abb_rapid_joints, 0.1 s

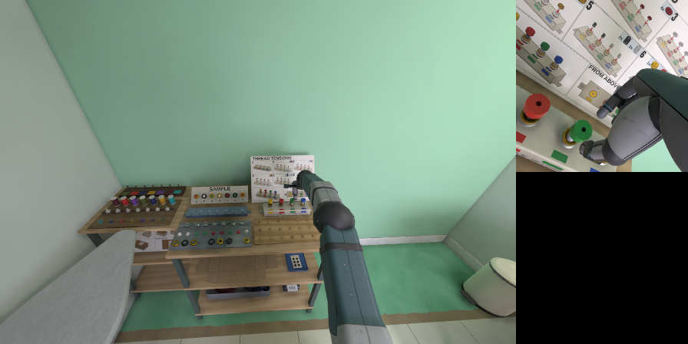R joints -1 59 52 32 3, 828 33 114, 0 3 -100, 100 -2 0, 23, tips 15 21 124, 15 73 125, 6 44 74. Torso joints 610. Camera 30 180 764, 85 7 -52, 8 -100 0
MoveAbsJ [-1.2,59.0,52.2,31.8,2.6], vmax, fine, tool0;
g_MoveTo 22.6;
Set_thumb [14.6,20.8,124.3];
Set_index [15.2,73.0,125.4];
Set_middle [6.3,43.7,74.2];
Set_torso [609.7];

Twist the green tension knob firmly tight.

MoveAbsJ [-1.7,59.5,52.2,31.2,-1.7], vmax, fine, tool0;
g_MoveTo 22.4;
Set_thumb [14.8,20.9,124.3];
Set_index [15.1,73.3,125.8];
Set_middle [6.2,43.9,74.5];
